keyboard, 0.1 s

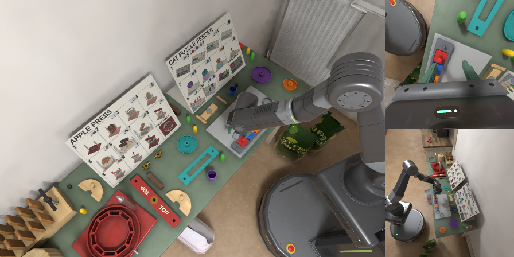R 167 971 469, 1 100 0, -96 1 29, 63. Base. Camera 1068, -3 89 45, 100 3 0

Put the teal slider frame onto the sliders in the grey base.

> a19 r1 s12 e3
